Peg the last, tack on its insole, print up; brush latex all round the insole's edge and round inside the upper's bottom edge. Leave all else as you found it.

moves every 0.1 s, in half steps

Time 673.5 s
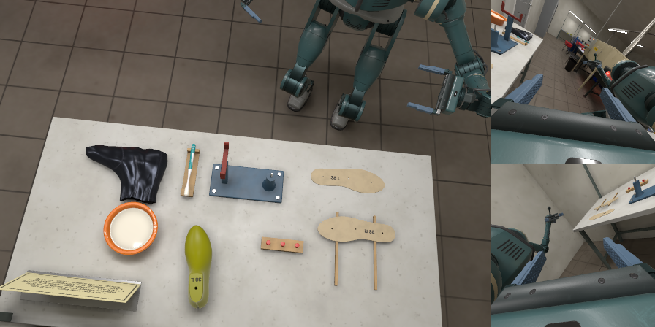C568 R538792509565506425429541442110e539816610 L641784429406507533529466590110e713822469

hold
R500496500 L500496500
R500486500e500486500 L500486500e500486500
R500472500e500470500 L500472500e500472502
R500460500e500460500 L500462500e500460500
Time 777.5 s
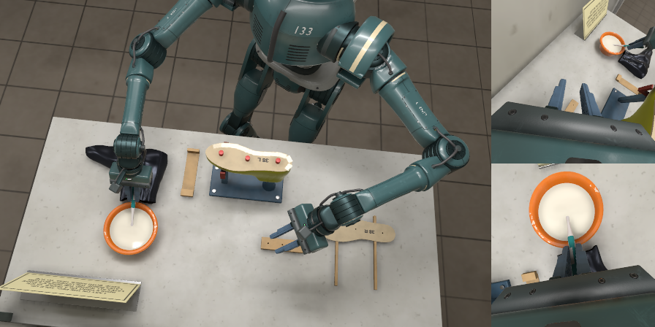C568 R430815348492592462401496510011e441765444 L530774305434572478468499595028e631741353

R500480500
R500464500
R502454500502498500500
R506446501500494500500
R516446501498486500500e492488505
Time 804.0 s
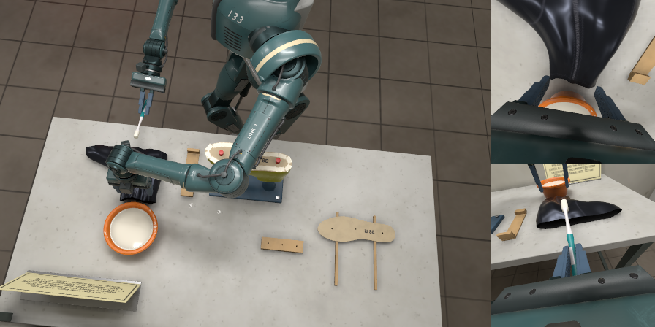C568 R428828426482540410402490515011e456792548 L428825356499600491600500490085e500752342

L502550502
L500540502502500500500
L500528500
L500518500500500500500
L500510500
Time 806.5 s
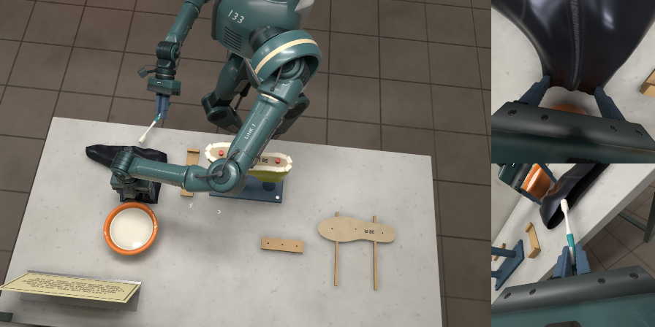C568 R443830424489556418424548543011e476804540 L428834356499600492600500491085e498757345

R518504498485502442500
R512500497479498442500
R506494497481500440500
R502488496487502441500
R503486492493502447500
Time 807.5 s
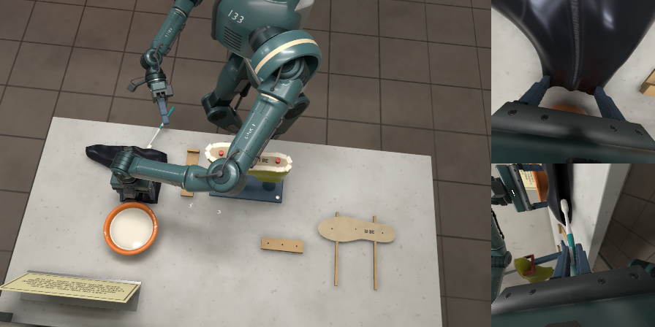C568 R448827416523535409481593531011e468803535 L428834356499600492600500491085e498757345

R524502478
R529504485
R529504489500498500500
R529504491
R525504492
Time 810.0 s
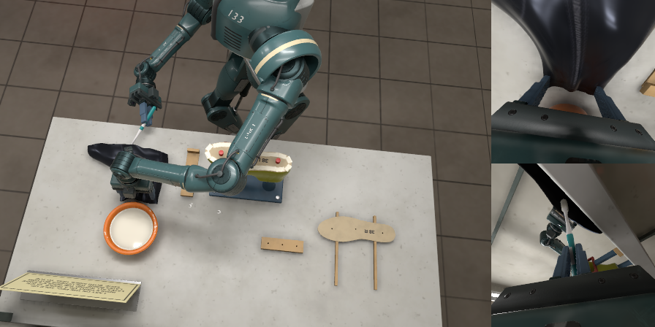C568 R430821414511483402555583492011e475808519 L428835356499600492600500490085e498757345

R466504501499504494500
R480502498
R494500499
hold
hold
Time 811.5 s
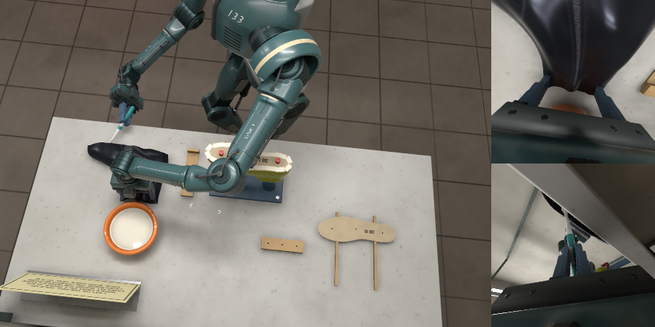C568 R413822415505478403562577486011e466806512 L428835356499600492600500490085e498757345

R464500499497504494500
R466500499498502496500
R466500499498502496500
R470502497497502494500
R474502498497502494500
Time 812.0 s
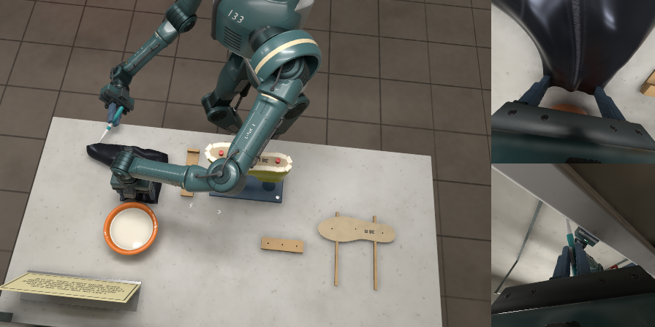C568 R404822415502475403565573482011e459803507 L428835356499600492600500491085e498757345

R480502498498504496500
hold
R502502500500500502500 L502506500
R514502501501498506500
R522504500507496511500
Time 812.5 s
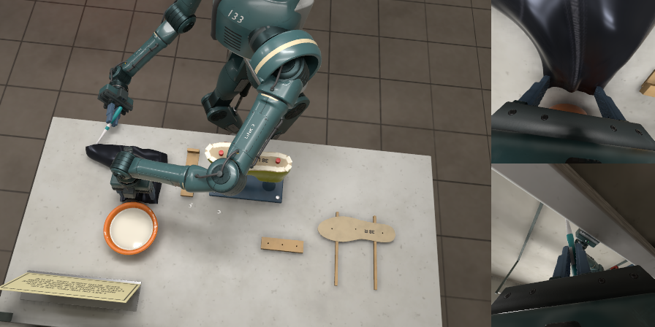C568 R404823415502476403564575483011e459803506 L428835356499600492600500491085e498757345

R530506503512492521500
R531508509519488532500
R526508520521488536500e504502543
R519506530517490532500
R517506534515490529500
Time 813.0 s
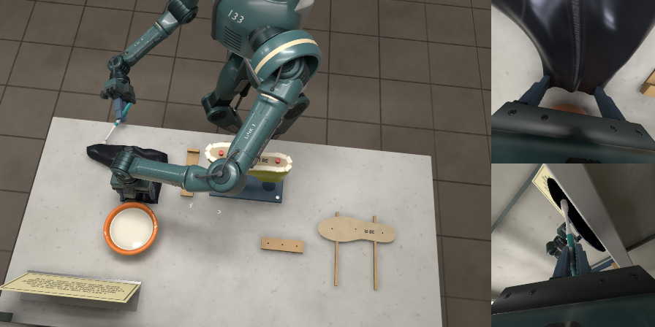C568 R412825420515495401540591502011e460804516 L428835356499600492600500491085e498757345

R515504535515492529500
R513504529517492534500
R514508519518492542500
R513508509518494550500
R514510501517494556500
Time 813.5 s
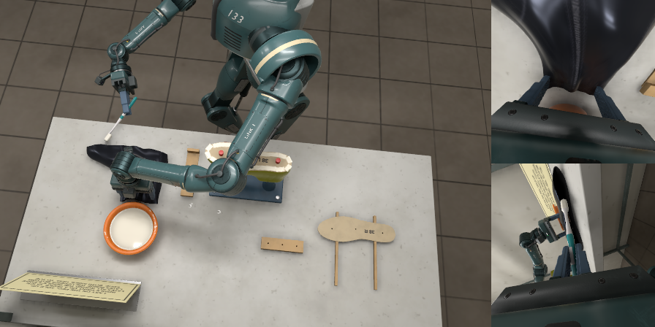C568 R416826426519519404501598519011e459802528 L428835356499600492600500491085e498757345

R514510499519494560500
R512510499519496560500
R512508499519494560500
R510508499519494558500
R508506501515494560500
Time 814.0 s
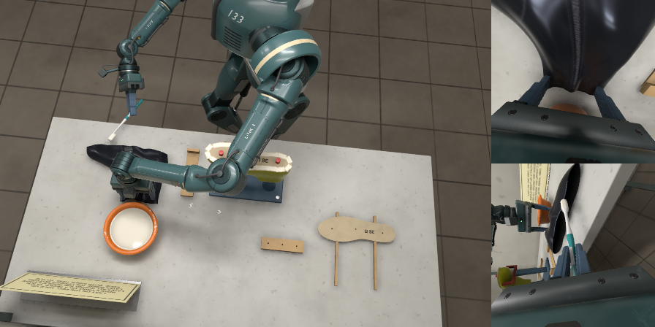C568 R419829425505543410447578534011e458799537 L428835356499600492600500491085e498757345

R506504501513492559500
R500502500509488561500
R496500500505486561500
R494500501503486560500
R494498501501484558500
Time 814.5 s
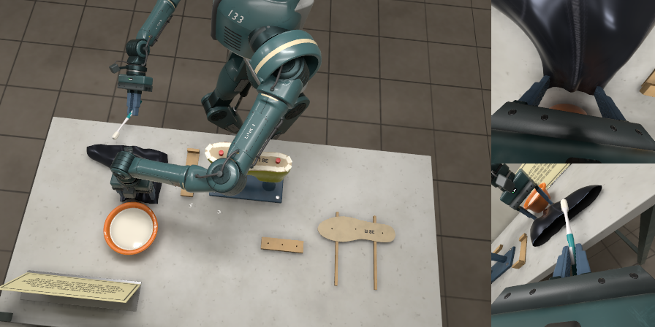C568 R419829426488546412410533529011e459797541 L428835356499600492600500491085e498757345

R494498499503484560500
R494496499503486558500
R498498500502488546500
R498498502501490532500
R498500500500494518500
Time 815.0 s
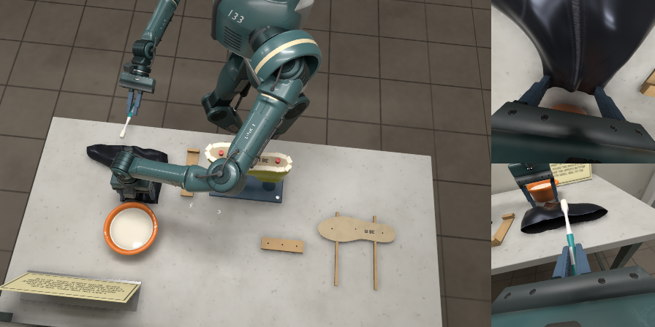C568 R418828426480540411402491518011e459796543 L428835356499600492600500491085e498757345

hold
hold
hold
R498488500 L502494500
R498472500 L502478498
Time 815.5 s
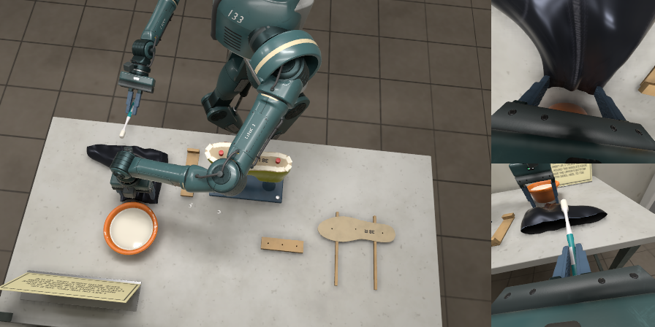C568 R418826426479540411402490518011e459796544 L428833356499600492600500490085e499757345

R500452500 L500456498
R500436500 L500436500
R500428500 L500424500
R500430500 L500424500
R498446498 L500440500
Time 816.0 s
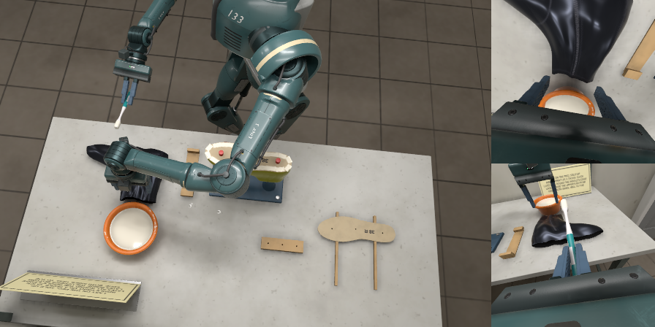C568 R418809426479540411402490518011e459795544 L428815356499600492600500490085e500749341

R498466498 L500460500
R500482500 L500482500
R500494500
L500500500
hold
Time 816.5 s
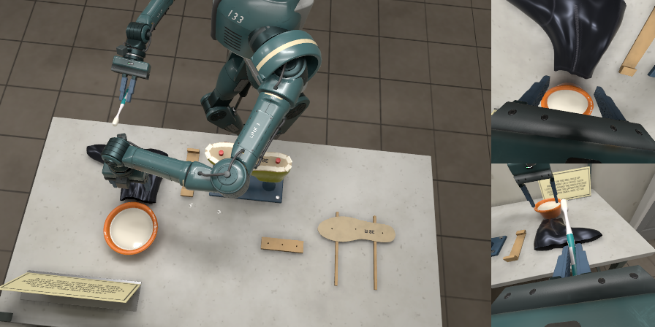C568 R418806426480540411402490518011e458795544 L428811356499600492600500490085e501747341

hold
hold
B500500504
B500500514
B500500528
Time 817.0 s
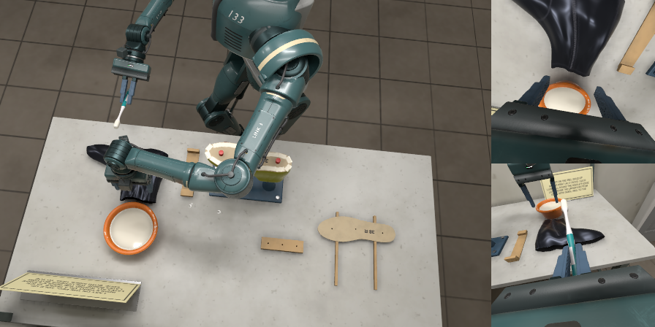C568 R419806423482540410402490515011e456795543 L432811353499600492600500493085e503747340

B500500542
B500500553
B500500563
B499500569
B499500571
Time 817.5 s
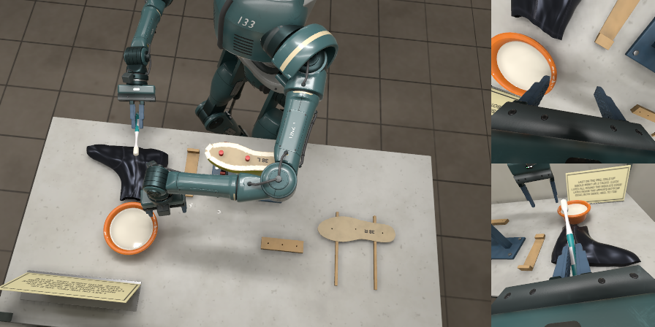C568 R431806400503540408401490492011e442795526 L460812335501600492599500516085e530747338

B500500570
B500500567
B500500559
B500500549
B500500538
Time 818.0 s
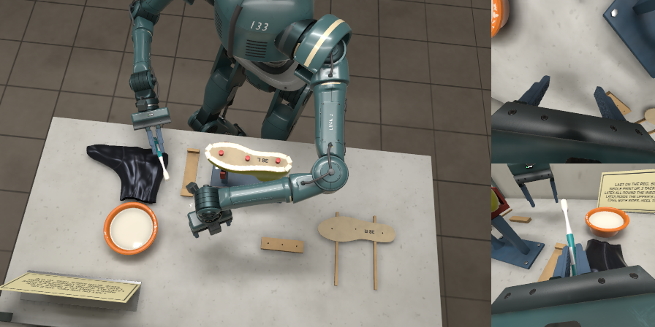C568 R449806380524540411405490470011e430795504 L491812323503600492593500538085e560747343

B500500524
B500500509
hold
hold
R495498492506504503500 B500500501
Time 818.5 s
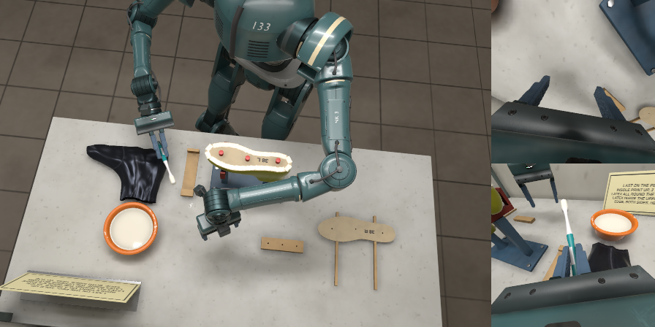C568 R451806378526541412406490468011e428795500 L495812322503600492591500541085e565747345

R487496483511508507500
R479492470521512512500
R467490459531518515500
R462486454537522515500
R462482454539524513500
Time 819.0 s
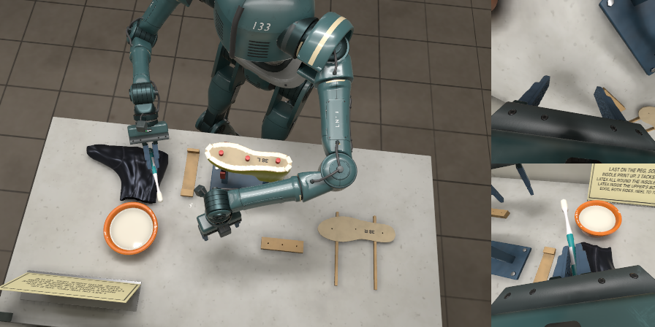C568 R443803368507564423403485479011e429796482 L495812322503600492591500541085e565747345

R462480454539524511500
R462482456541524508500
R464486457542524506500
R466492457542522504500e487426396
R467500459540522500500e482412408
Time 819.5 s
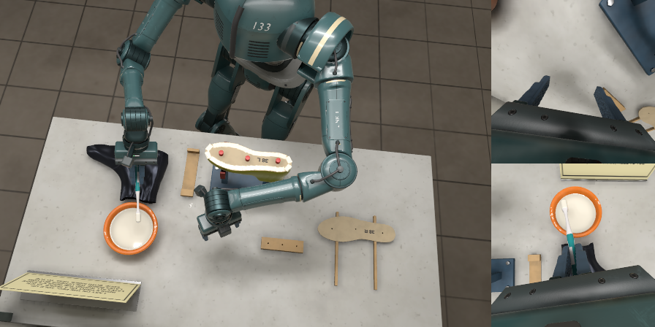C568 R433799355489589455401485495011e427783451 L495812322503600492591500541085e565747345

R467506461538522497500e493410415
R473518469532518497500e508428432
R478530476524514496500e519454449
R489542487512510497500
R494548495504504498500
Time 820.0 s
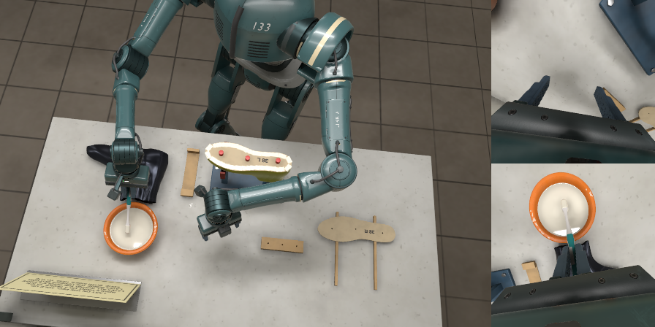C568 R428807348487597478401488505011e429767435 L495812322503600492591500541085e565747345

R498550502
R500546500
R500532500
R500518500
R500508500
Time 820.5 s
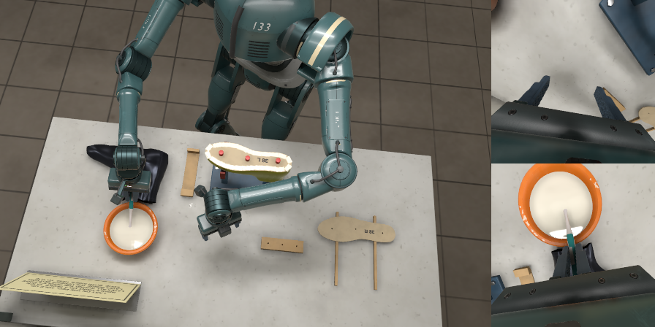C568 R428816348487597478401488505011e431770435 L495812322503600492591500541085e565747345

hold
R500500500
hold
hold
R500492500
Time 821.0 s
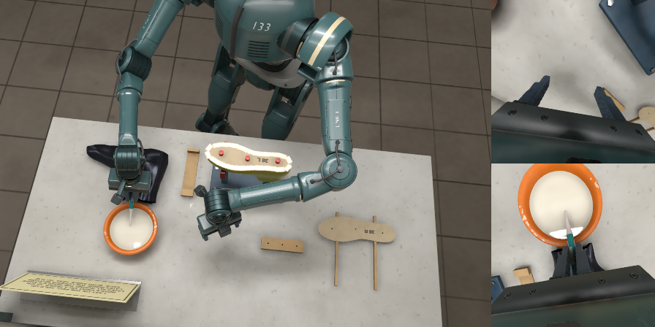C568 R428816348487597478401488505011e431770435 L495812322503600492591500541085e565747345

R500480500
R500462500
R500450500
R500438500
R500434500
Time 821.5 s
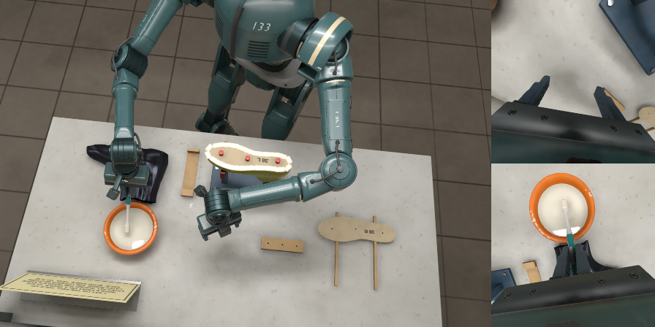C568 R428803348487597478401488505011e429766434 L495812322503600493591500541085e565747345

R500446500
R500464498
R500480498
hold
hold
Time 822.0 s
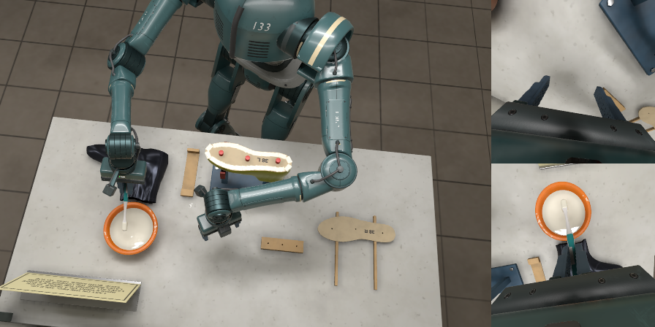C568 R428796348487597478401488505011e428762433 L495812322503600492591500541085e565747345

hold
hold
B500500496
B498502486
B497504472
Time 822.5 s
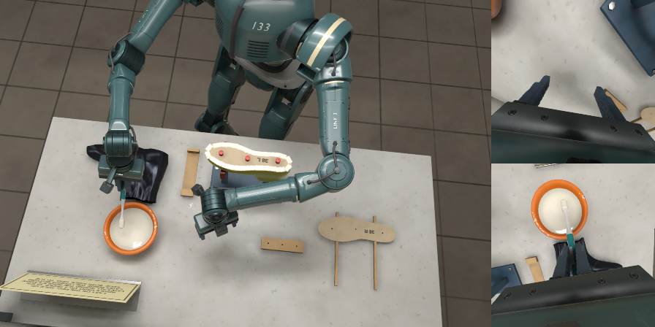C568 R425796351487597479401488508011e428762435 L492812323503600492592500538085e564747344

B495505459
B494506447
B493508437
B492509431
B492509429
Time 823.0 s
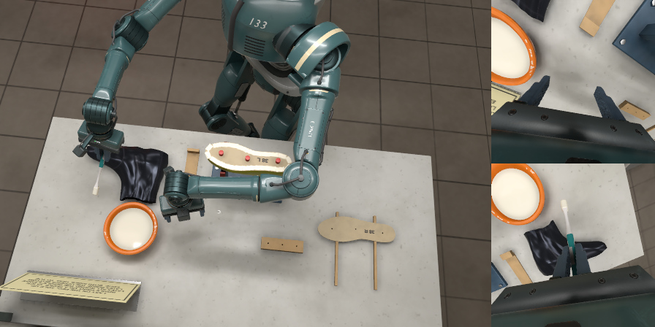C568 R408796377482597482405488530011e429762456 L466812335501600492599500516085e543747339

B492509429
B493509433
R500500500 B493508439
B494506448
B496505460
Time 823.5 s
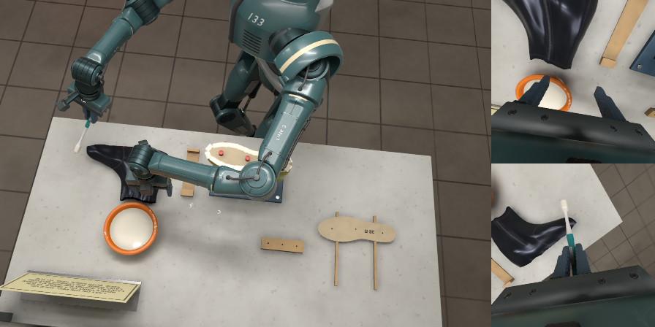C568 R396796407479597487415488551011e435762480 L443811353500600492600500493085e517747339

B497503474
B499501488
hold
hold
hold
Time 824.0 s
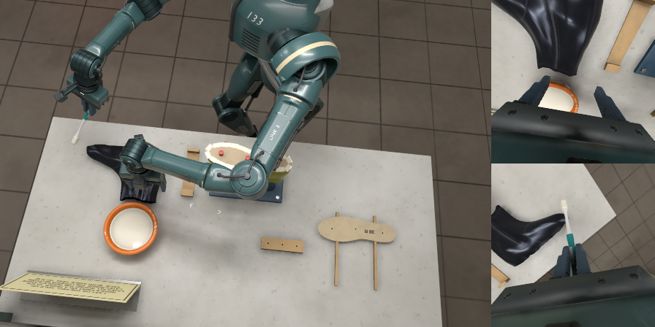C568 R395796411478597488417488554011e437762485 L440812355499600492599500490085e512747340

hold
hold
R506508503496496504500 L490506501
R515520507489492509500 L478512500
R527536514478484516500 L462520503
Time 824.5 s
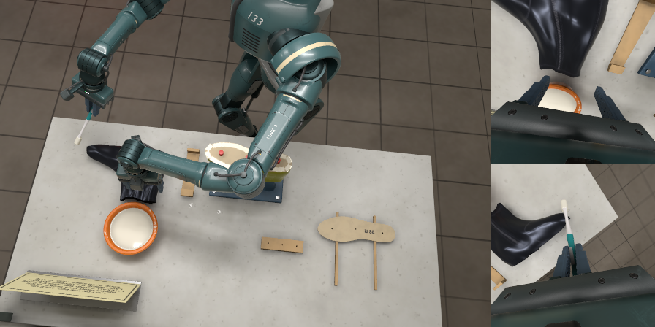C568 R397799412474595481415487551011e437766489 L437813355499600492599500490085e510748341

R537544517472478522500 L454524502498498500500
R544552520466476523500 L460520502
R548552520462474521500 L472514502
R552552521460472519500 L486506501
R552552521460474517500 L496502500
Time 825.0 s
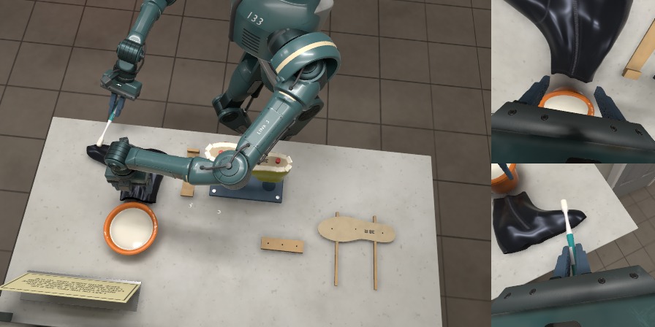C568 R410814418466575444408484535011e446784518 L429818356500600491600499491085e502750347

R554552521459474512500
R554548521457472508500
R554546521457474506500
R550542521461476505500
R537530517470482503500
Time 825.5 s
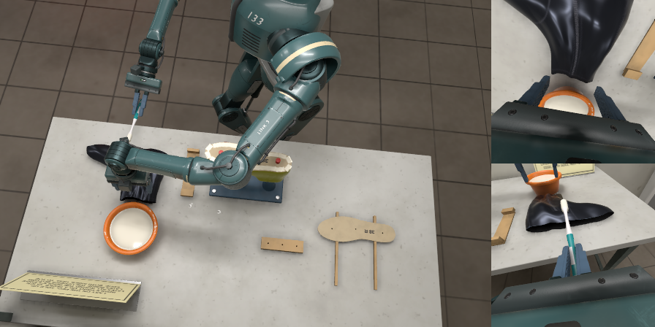C568 R425826424478546414402487518011e459788541 L429818356499600491600500491085e502750347

R521518512480490500500
R510508505490496499500
R502502500496498500500
hold
hold
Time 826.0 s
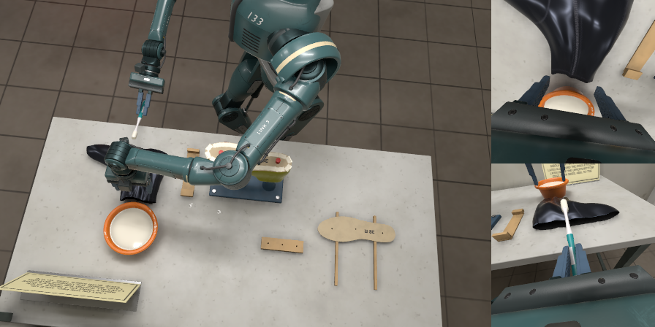C568 R426828425481540410402488515011e457785544 L429818356499600491600500491085e502750347

hold
hold
L500512500
L498528502
L498544504500502500500
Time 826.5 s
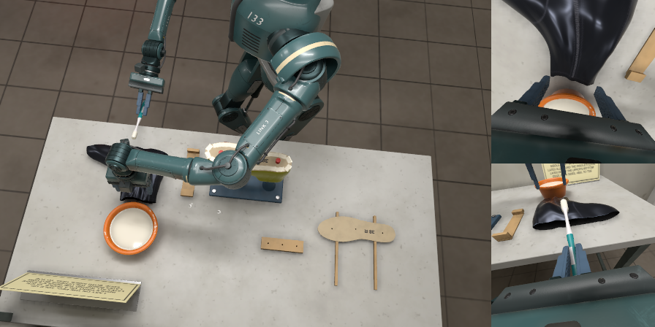C568 R426828425481540410402488515011e457785544 L429822356499600491600500490085e501751348

L498552504
L500548502502502502500
L500538502
L500526500
L500520500
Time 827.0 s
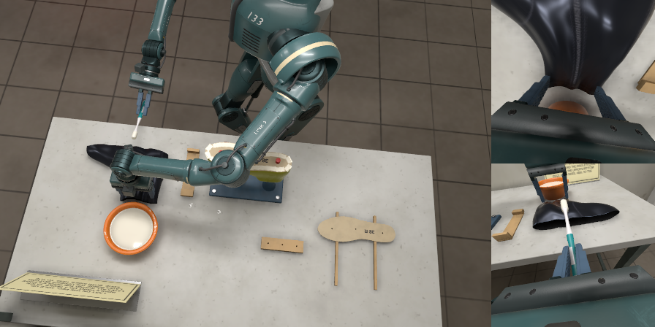C568 R426828425481540410402488515011e457785544 L428832356499600492599501489085e501757350

hold
L500504500
hold
R500500500
hold
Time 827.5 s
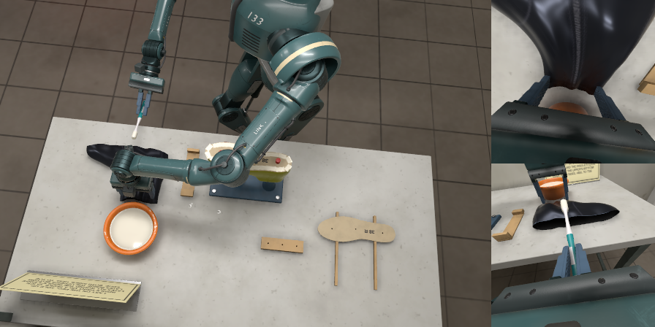C568 R426828425481540410402488515011e457785544 L428833356499600492599501489085e501757351

hold
L500506498
L500510498
L500510500
L502508500
